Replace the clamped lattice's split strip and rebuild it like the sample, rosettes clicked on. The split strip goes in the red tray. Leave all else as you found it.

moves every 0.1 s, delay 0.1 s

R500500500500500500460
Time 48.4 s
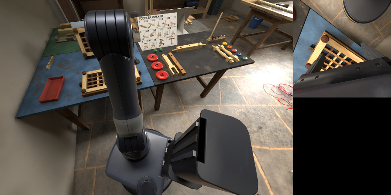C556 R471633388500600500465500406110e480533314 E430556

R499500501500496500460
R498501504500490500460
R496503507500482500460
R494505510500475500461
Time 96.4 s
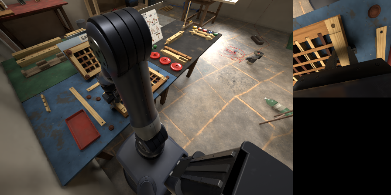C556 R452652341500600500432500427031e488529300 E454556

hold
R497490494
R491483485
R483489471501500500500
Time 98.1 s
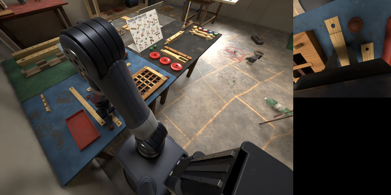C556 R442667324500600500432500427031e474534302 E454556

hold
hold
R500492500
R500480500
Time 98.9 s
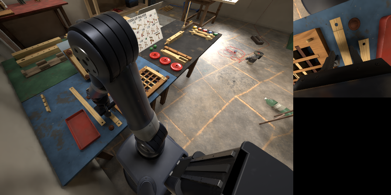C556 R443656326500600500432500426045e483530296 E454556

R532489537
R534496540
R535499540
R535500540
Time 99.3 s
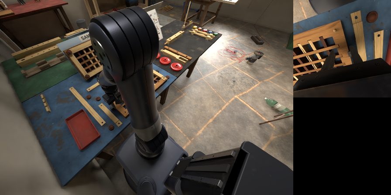C556 R455650340500600500432500426045e491528297 E454556

R535500541
R535501541
R535501540
R536501541
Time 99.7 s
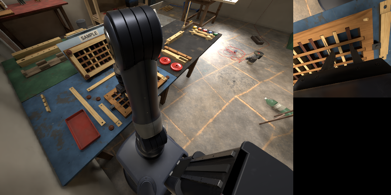C556 R471650358500600500432500426045e494530305 E454556

R536500541
R535500541
R535501541
R535501541
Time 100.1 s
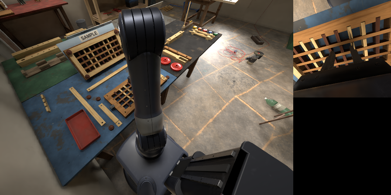C556 R486650375500600500432500426045e498533315 E454556

R535501540
R535500540500501500500
R535500541
R535500540
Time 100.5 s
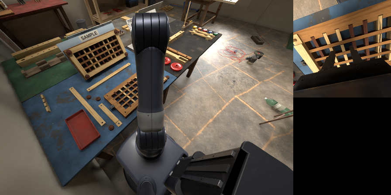C556 R502650393500600500432500427045e503539327 E454556

R535501540
R535503540
R529509534
R520517524
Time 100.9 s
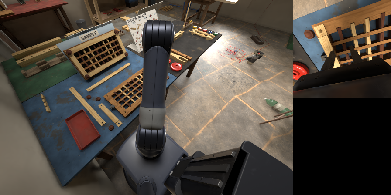C556 R517651411500600500432500427045e510548339 E454556

R511519513
R504517504
R501511500
hold
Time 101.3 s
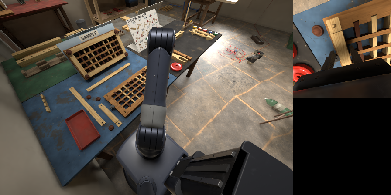C556 R523658418500600500432500427045e514555347 E454556

hold
R499499499
hold
hold
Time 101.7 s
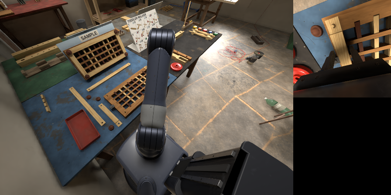C556 R523659418500600500432500427045e514555347 E454556

R500499499
R500499498
hold
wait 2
R500499500501500500473
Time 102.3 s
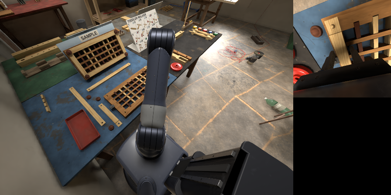C556 R523659417500600500432500427045e513555347 E454556

hold
R500499499500500500500
hold
hold
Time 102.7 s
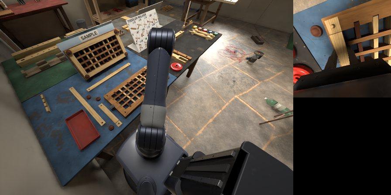C556 R523659417500600501432500427031e514555347 E454556

hold
R500492499
R500479499
R500476499
R499487500
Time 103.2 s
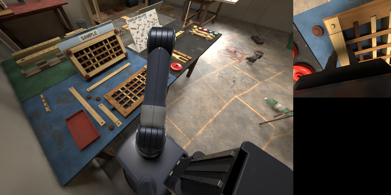C556 R523655417500600501432500427031e513553345 E454556

R499497500
hold
hold
R500491505
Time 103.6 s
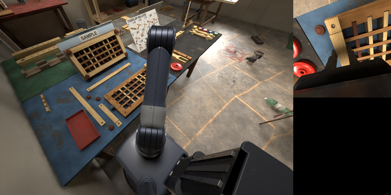C556 R523652418500600500432500427031e513552344 E454556

R501484513
R502487528
R502495540
R502505545499500499500
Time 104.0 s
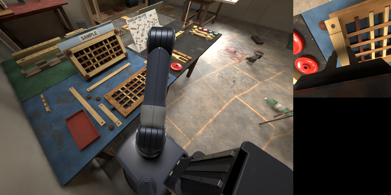C556 R524647424500600500432500427031e513555347 E454556

R503513541
R502524527
R501530512
R500531503
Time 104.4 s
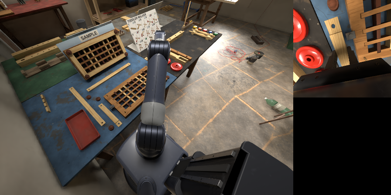C556 R525653441501600499432500427031e514574360 E454556

R500528500
R500520499
R500513499
R500505499
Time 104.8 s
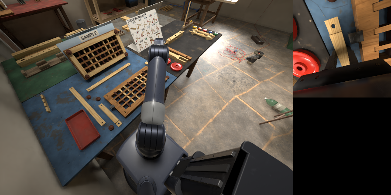C556 R525666442501600499432500427031e514579363 E454556

hold
hold
R500500499499500500514
hold
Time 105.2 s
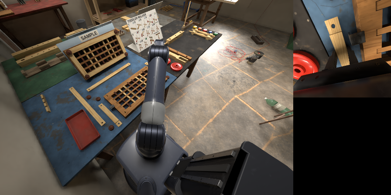C556 R525667442500600500432500427031e515580363 E454556

R500500499500500499500
R500499499
R500497499
R500486499
